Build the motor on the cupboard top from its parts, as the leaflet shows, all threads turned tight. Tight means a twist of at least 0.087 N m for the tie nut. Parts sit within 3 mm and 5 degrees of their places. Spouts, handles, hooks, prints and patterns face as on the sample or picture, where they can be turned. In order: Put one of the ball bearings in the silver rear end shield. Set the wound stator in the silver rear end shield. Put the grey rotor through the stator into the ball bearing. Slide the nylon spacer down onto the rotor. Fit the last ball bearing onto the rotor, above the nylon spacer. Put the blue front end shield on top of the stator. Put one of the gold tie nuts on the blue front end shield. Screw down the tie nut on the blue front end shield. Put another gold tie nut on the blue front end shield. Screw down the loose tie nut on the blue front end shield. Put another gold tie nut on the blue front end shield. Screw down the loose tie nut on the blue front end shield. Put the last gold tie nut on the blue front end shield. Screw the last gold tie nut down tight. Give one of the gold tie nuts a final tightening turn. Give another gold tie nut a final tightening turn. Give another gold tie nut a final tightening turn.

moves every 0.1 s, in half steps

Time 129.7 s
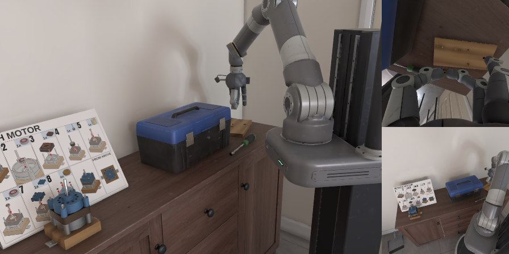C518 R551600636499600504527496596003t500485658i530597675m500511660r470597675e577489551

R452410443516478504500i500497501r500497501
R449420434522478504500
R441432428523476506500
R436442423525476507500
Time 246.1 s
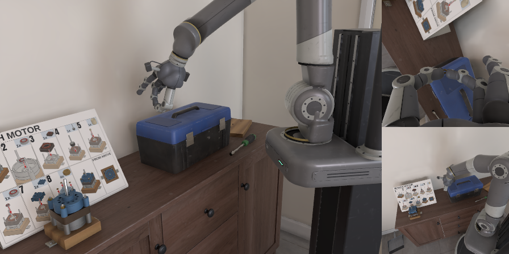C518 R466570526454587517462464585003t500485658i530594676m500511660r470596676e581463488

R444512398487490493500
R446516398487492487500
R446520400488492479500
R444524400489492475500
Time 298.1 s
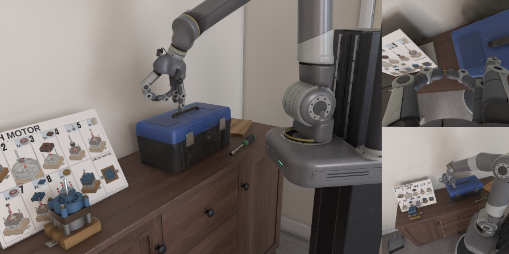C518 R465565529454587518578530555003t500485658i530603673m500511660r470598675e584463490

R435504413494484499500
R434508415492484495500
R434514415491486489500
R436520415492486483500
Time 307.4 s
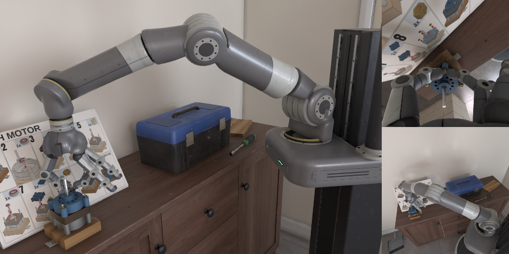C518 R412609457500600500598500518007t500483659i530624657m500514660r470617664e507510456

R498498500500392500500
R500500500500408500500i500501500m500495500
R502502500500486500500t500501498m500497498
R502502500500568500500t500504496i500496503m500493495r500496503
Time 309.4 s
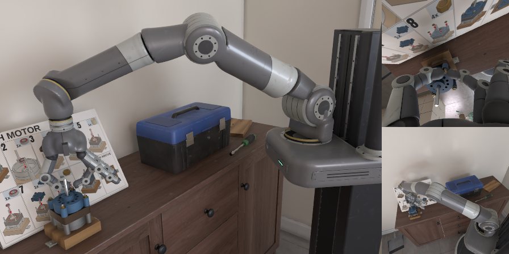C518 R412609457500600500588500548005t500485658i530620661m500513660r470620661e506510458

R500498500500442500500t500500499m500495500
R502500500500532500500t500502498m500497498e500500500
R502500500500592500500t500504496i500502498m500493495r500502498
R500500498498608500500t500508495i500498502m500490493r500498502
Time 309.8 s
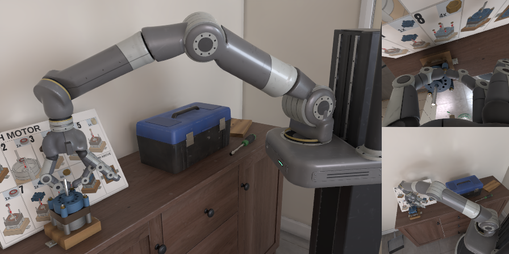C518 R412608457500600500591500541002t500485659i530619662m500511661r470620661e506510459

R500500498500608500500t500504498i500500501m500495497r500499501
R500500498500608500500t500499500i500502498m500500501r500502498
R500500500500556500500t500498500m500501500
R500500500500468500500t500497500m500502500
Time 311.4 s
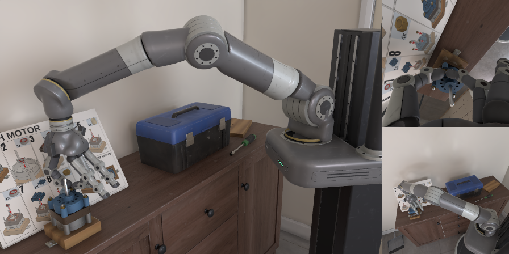C518 R412609457500600500597500474003t500485659i530619662m500511661r470620661e507512453

R500500502500410500500t500498500i500501500
R500498502500392500500t500500499i500503498r500503498
R500500500500392500500t500506499i500505495m500494499r500504496
R498500500500392500500
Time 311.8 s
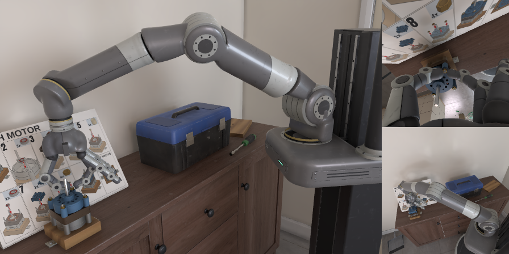C518 R412609457500600500588500548005t500484658i530621660m500513661r470622660e506510459

R500500502500442500500m500494499
R502500500500532500500t500501498i500501499m500496497
R502502498500592500500t500504496i500497503m500492494r500495504
R502502498500608500500t500507495i500494505m500489492r500493506
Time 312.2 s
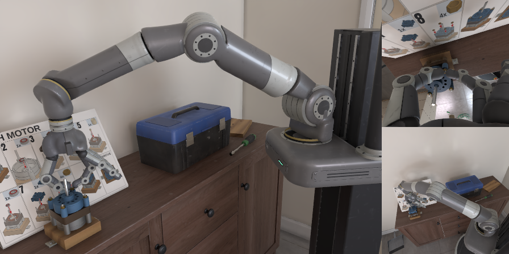C518 R412609457500600500591499541002t500485658i530623658m500511661r470623658e506510458

R500500498500608500500t500504498i500497502m500494497r500497502
R500500498500608500500t500500501i500503497m500500501r500504497
R500500500500558500500t500498501m500502501
R500500500500468500500t500497501i500503497m500503501
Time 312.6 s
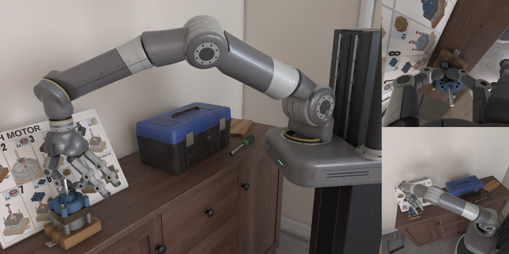C518 R412609457500600500596500474003t500485659i530623658m500511661r470624658e507512453

R500500502500408500500m500503500
R500498504500392500500e496484536
R500500500500392500500t500507499i500501500m500493499
R498498500500394500500m500493499
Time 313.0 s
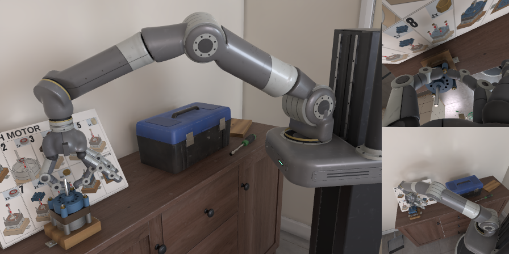C518 R412609457500600500588500548005t500484659i530624657m500513661r470624657e506509459

Ri500501500
R500502500498532500500t500502497i500499501m500496496
R502502500498592500500t500504496i500494505m500491494r500497503
R502502500500608500500t500507494i500493506m500487491r500493506
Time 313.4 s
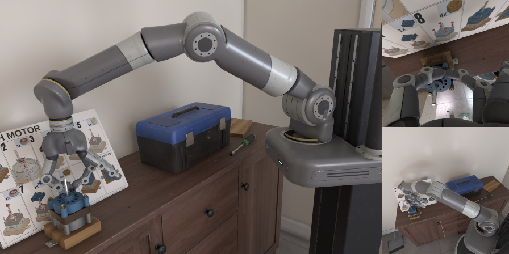C518 R412609457500600500591500541002t500485659i530623658m500511661r470624658e506510459

R500500498500608500500t500504498i500498502m500494497r500497503
R500500498500608500500t500501501i500504496m500500501r500503497
R500500500500582500500t500499501m500502501
R500500500502538500500t500497501m500504501
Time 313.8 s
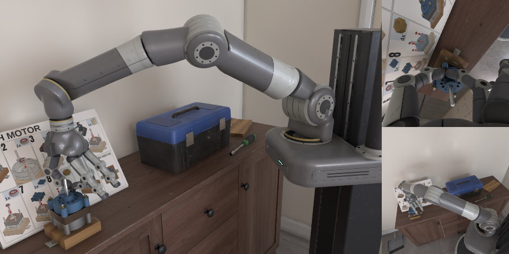C518 R412609457500600499594500467003t500485660i530623658m500511661r470620661e507512452

Rt500497500
Ri500501500
Rt500500499m500501499
R500500500500474500500m500499499r500505496
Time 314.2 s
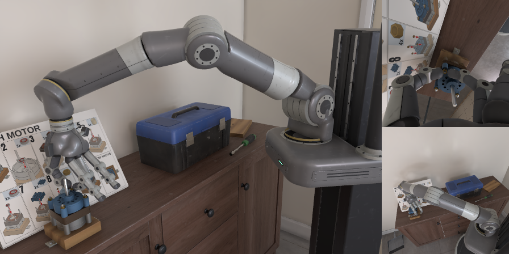C518 R412609457500600500593500463009t500483659i530626656m500515662r470620661e507512452

R500500500500430500500t500501499m500499499
R500498502500400500500t500501499m500499499
R500498502500392500500
R498500500500392500500t500505499m500494499
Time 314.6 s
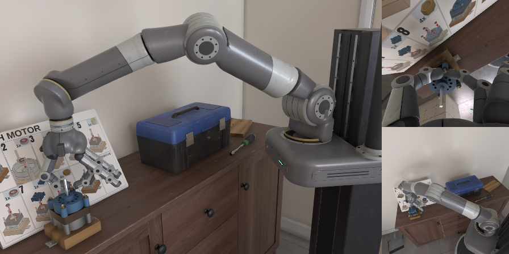C518 R412609457500600500596500529007t500484658i530625657m500514661r470625657e507510457

R498500500500394498500
R500500500500444498500t500505500m500495500
R502500500498532500500t500501499m500497498r500499501e502500500
R502502500498590500500t500503497i500497503m500493495r500496503
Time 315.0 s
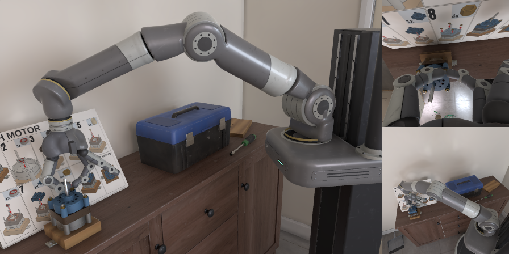C518 R412608457500600500581500559002t500486659i530624657m500512662r470625657e506509460

R502502500500608500500t500506495i500493506m500489492r500493506
R500500500502608500500t500503498i500497503m500494497r500498502
R500500500500608500500t500500501i500503497m500500501r500504497
R500500500500558500500t500499501m500502501
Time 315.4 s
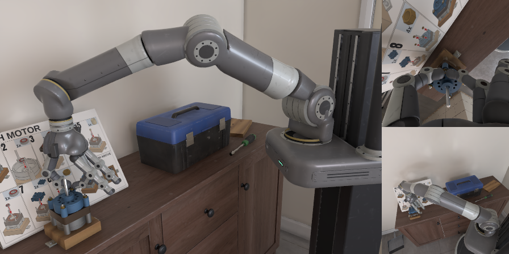C518 R412609457500600500598500479002t500486659i530621660m500511661r470622659e507512453

R500500500500468500500t500497501m500503501
R500500500500408500500t500498500m500503500
R500500502500392500500
R500500502500392500500t500507499m500493499
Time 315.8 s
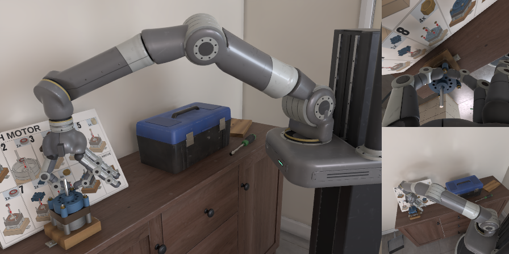C518 R412609457500600500596500529007t500484659i530621660m500514661r470623658e506511457

R498498500500392500500t500507499m500493499
R500498500500442500500t500503499m500494499
R502502500500532500500t500502497i500503498m500495496r500500499
R502502500500590500500t500504496i500499500m500493495r500497502e502504484
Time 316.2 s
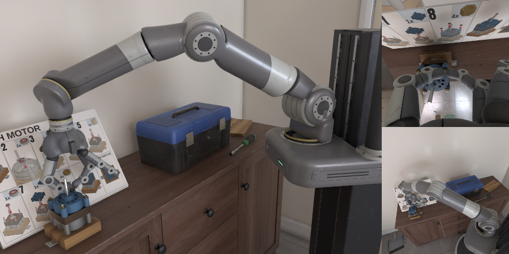C518 R412609457500600500581500559002t500486660i530622660m500511662r470623659e506510459

R500502498500608500500t500507496i500496503m500491495r500495504
R500500500500610500500t500503499i500498502m500496498r500501500
R500500500500608500500t500500501m500500501r500506495
R500500500500556500500t500498500i500502499m500502500r500507494
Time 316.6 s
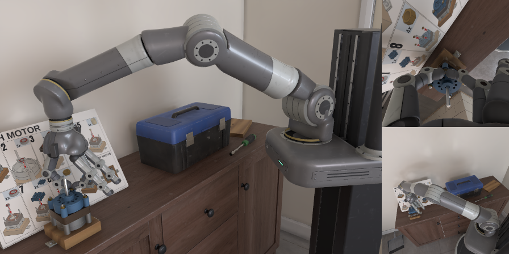C518 R412609457500600500598500479002t500486659i530620661m500511661r470619662e507512454

R500502500500468500500t500496500m500503500
R500502502500410500500
R500498502500392500500t500499500i500503498m500502500r500501499
R500498500500392500500t500507499i500505495m500493499r500502498
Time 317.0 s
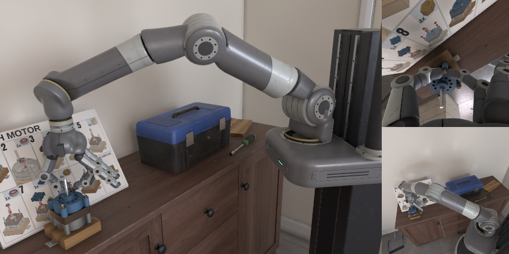C518 R412609457500600500596499529008t500483659i530620661m500514661r470623659e506510457

R498498500500392500500m500493499
R500500500500442500500m500494499
R500502500498532500500t500502497i500501499m500496496
R502502500500592500500t500505495i500496504m500491494r500494505
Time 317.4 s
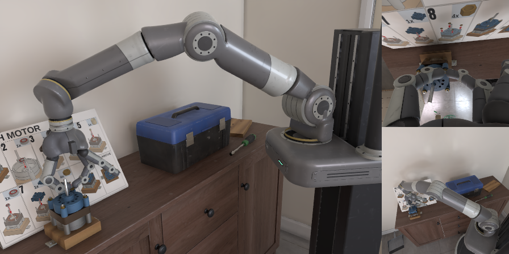C518 R412609457500600500581500559002t500486660i530624657m500511662r470624657e506509460

R502502498500608500500t500507494i500493506m500487492r500493506
R500500498500608500500t500504498i500497502m500494497r500497502
R500500500500606500500t500500501i500503497m500500501r500504496
R500500500500558500500t500499501m500502501
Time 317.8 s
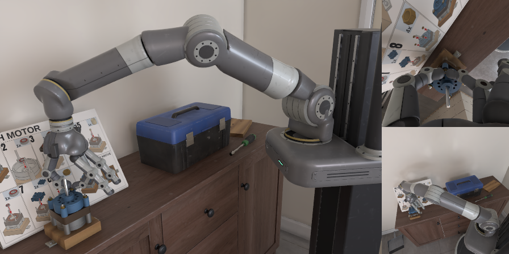C518 R412609457500600500598500480002t500486659i530620660m500511661r470620660e507512453

R500500500500470500500t500497501m500504501
R500500502500410500500r500502499e495488532
R500500502500392500500m500502500
R500500500500390500500t500503498m500496498
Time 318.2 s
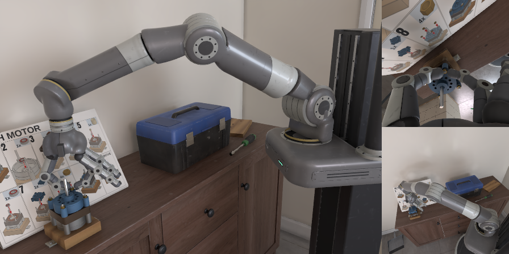C518 R412609457500600500596500529008t500483660i530624657m500515662r470625656e506510458

R498500500500392500500t500505497i500499501m500493496r500498502
R500500500500442500500t500507495i500495504m500490494r500495505
R500498500500532500500t500502500i500501499m500499500r500500499
R500498500500592500500t500502498i500501500m500496498r500500499
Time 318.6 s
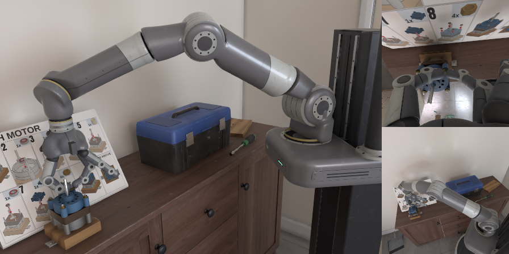C518 R412609457500600500581499559003t500486658i530621659m500512660r470621660e506510460

R500500500500608500500t500505497i500496503m500491496r500496503
R502500500500608500500t500502498i500496503m500495497r500497503
R500500500500608500500t500500501i500499500m500500499r500500501
R500500500500582500500t500498500m500502500
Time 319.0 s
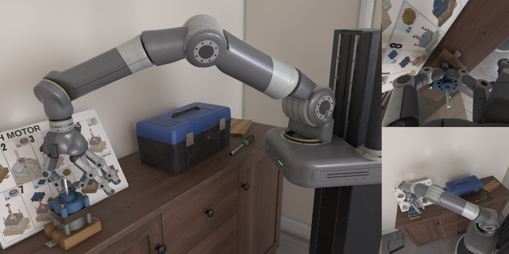C518 R412609457500600500598499479003t500486658i530619661m500512660r470621660e507512453

R500500500500538500500
hold
Ri500502499m500501500r500501499
Ri500502499r500502498
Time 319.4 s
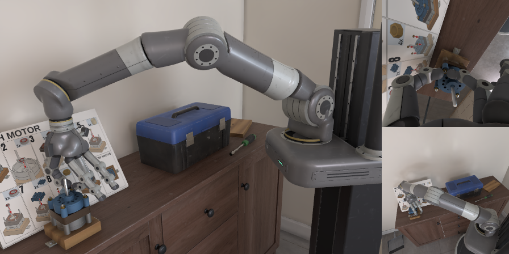C518 R412609457500600500593499463006t500484658i530623658m500513660r470622659e507513452

R500500500500474500500i500502499
R500500500500430500500i500501499r500502498
R500498502500400500500i500501499
R500498502500392500500
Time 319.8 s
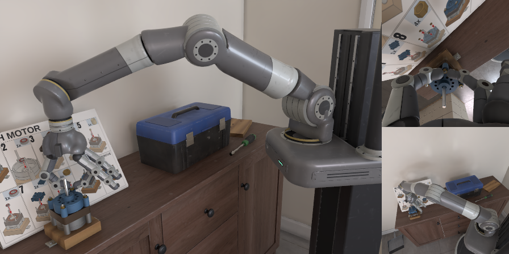C518 R412609457501600500598499519006t500484658i530624657m500514660r470624657e506511456

R500500500500394500500t500505500m500495500e496486534
R500500498500394500500
Rt500505500m500495500
R502500500500532500500t500501498m500497497
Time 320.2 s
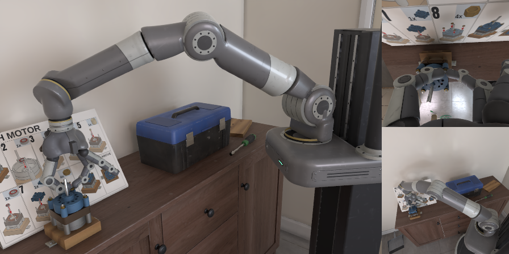C518 R412609457500600500575499566002t500486659i530624657m500512662r470624657e506509461

R502502500500592500500t500504496i500495504m500493495r500495504
R502502500500608500500t500507494i500493506m500489492r500493506
R500500500500608500500t500504498i500497502m500494497r500497502
R500500500500608500500t500500501i500504497m500500501r500504497
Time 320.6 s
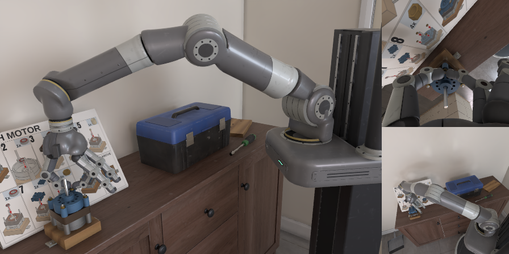C518 R412609457501600500599499490002t500486659i530620661m500511660r470619661e506511455

R500500500500558500500t500499501m500502501
R500500500500468500500t500497501m500503501
R500500502500410500500
R500500502500392500500t500499500m500502500
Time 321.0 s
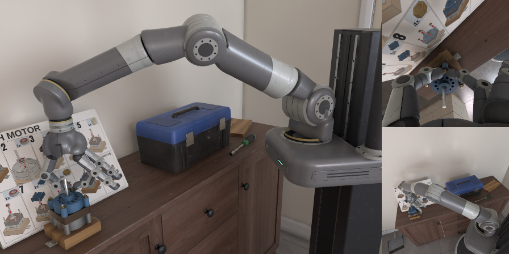C518 R412609457501600500598499518007t500483659i530625657m500514661r470625657e506511456

R500498500500390500500t500507499m500493499
R500498500498392500500m500493499
R500500500500444500500t500506499m500494499
R500502500500532500500t500502497m500496497
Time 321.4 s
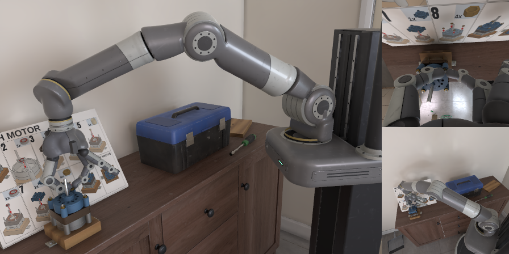C518 R412609457500600500575500566002t500486660i530625657m500511662r470625657e506509461

R502502500500590500500t500505495i500496503m500492494r500497503
R502502500500608500500t500507494i500492507m500488492r500492506
R500500498500610500500t500504498i500497502m500494497r500497503e502510478
R500500498500608500500t500501501i500504497m500500501r500504497
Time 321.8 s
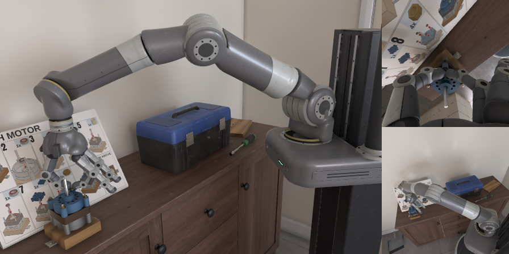C518 R412609457500600500599500490002t500486659i530619662m500511661r470620661e506511455

R500500500500558500500t500499501m500502501r500505496
R500502500500468500500t500497500m500503500r500503497
R500502500500408500500t500496500m500504500r500501499
R500500502500392500500
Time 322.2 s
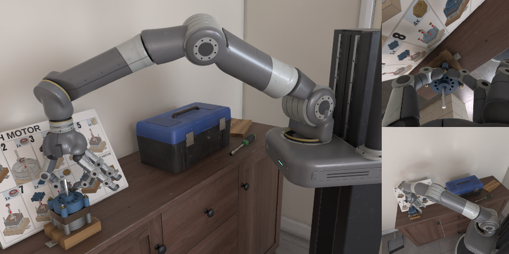C518 R412609457500600500598500519008t500483660i530623659m500514662r470622659e506511456

R500498500500392500500t500503498m500496498
R500498502500392500500t500506497i500500499m500492496r500501499
R500500502500442500500t500505499i500502498m500495499r500502498
R500500500500532500500t500502500m500499500
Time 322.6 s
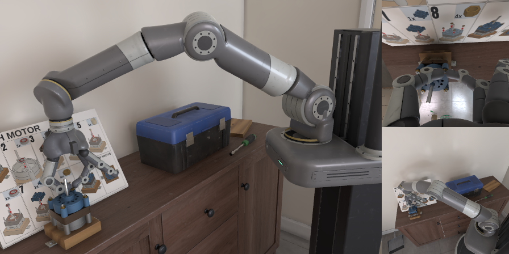C518 R412609457500600500575500566003t500485659i530621661m500511661r470622660e506509461

R500500498500592500500t500502498i500503497m500496498r500502498
R500502498500608500500t500505496i500499501m500491495r500498501
R500500500500608500500t500502498m500495497r500499500
R500500500500608500500t500500501i500501499m500500501r500502498
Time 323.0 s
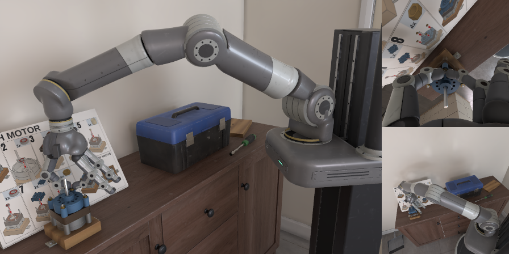C518 R412609457501600500599499490003t500485658i530620662m500511660r470616664e506511455

R500500500500558500500t500498500m500502500r500505496
R500500500500468500500
R500500502500410500500t500498500m500503500
R500500502500392500500t500499500i500505496r500504497
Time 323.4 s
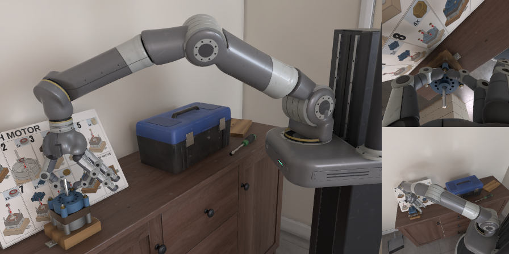C518 R412609457501600500598499518007t500484659i530618663m500514661r470621660e506511455

R500500500500390500500t500506499i500507494m500494499r500504496e496486536
R500498500500392500500m500494499
R500498502500444500500m500498499r500503497
R500500500498532500500t500502498i500501499m500497498r500503497
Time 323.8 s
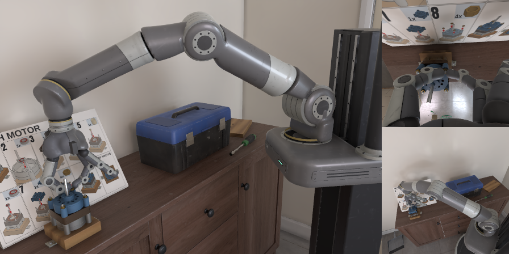C518 R412609457500600500575500566003t500486659i530625657m500512661r470621660e506509461

R502502500500590500500t500504496i500497502m500493495r500500499
R502502500500608500500t500506495i500493506m500488493r500496503
R502500498500608500500t500504498i500498502m500494497r500499501
R500500498500608500500t500501501i500503498m500501501r500504496
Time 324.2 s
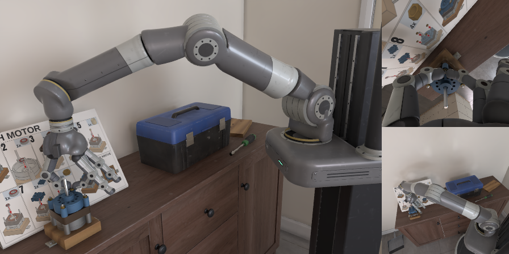C518 R412609457500600500600500490002t500486659i530621660m500511660r470616665e506511455

R500500498500584500500t500499501m500502501
R500500500500538500500t500498500m500503500
Ri500502498r500505496
hold
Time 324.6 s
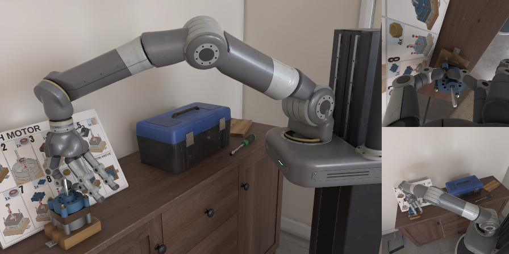C518 R412609457500600500593500463007t500484659i530622659m500514661r470617663e507512452

Rr500506495
R500500500500474500500r500505496
R500500500500430500500t500500499m500499499
R500498502500402500500i500503497r500503497
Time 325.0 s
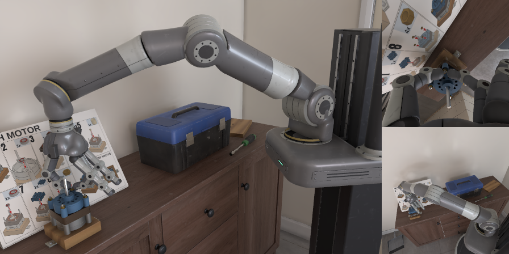C518 R412609457500600500600500498007t500484658i530622660m500514660r470623659e507512454

R500498502500394500500m500499500
R500500502500392500500t500505500m500495500
R500500500500392500500
R500500500500444500500t500499500m500495500
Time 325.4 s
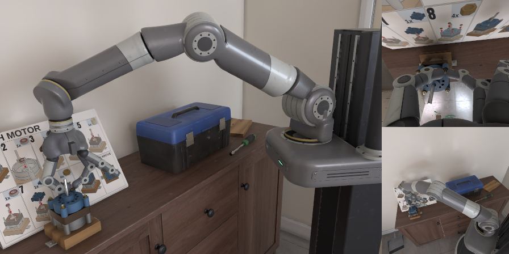C518 R412609457500600500572500569002t500486659i530621660m500512661r470624657e506509460

R502500500500532500500t500501498i500503497m500497498
R502500500500590500500t500504496i500500499m500493495r500495504
R500500498500608500500t500508495i500496503m500490493r500493506e502508478
R500500498500608500500t500504498i500499501m500495497r500497502
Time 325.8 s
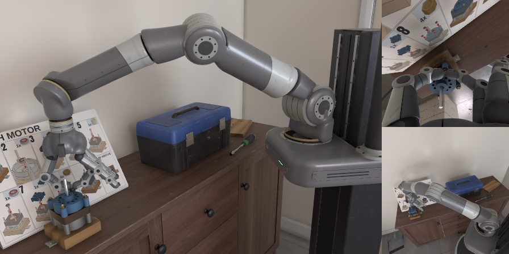C518 R412609457501600500599499510003t500485658i530615665m500511660r470620661e506510457

R500500500500608500500t500499501i500504496m500500501r500504497
R500500500500558500500t500498501m500501501
R500500500500468500500t500497500m500502500
R500500502500410500500t500498500i500505496m500502500
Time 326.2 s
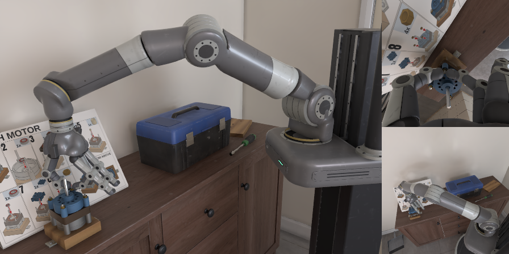C518 R412609457501600500600499497006t500483659i530616664m500512661r470625657e506511454

R500500502500392500500t500499500m500502500
R500498500500390500500t500506499i500508493m500494499
R500498500500392500500m500494499
R500500500500444500500t500506499
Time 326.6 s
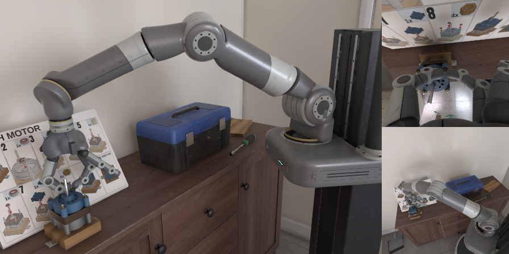C518 R412609457500600501576499565003t500485659i530621660m500511661r470625657e506509460

R500502500498532500500t500502498m500496497
R500502500498590500500t500504496i500499500m500492494r500496503
R500502500500608500500t500506495i500496504m500488492r500492507
R500500500500610500500t500504498i500499501m500494497r500498502
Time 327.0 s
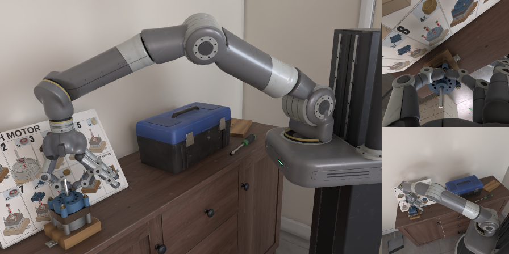C518 R412609457500600500599500511002t500485658i530618663m500511661r470620661e506511457

R500500500500608500500t500500501i500504497m500500501r500504497
R500500500500558500500t500499501m500502501
R500500500502468500500t500497500m500503500
R500500502500408500500m500503500
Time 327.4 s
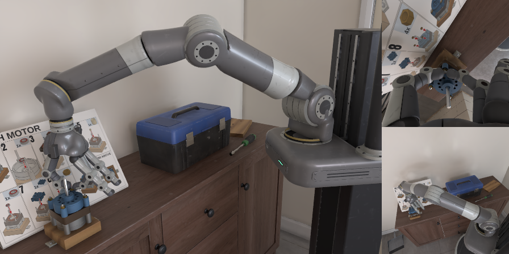C518 R412609457500600500600500497006t500484659i530620661m500513661r470622659e507512454

R500500502500392500500t500499500m500503500
R500500500500392500500t500506499i500505496m500494499
R500498500500392500500e494490536
R500498500500442500500t500503499
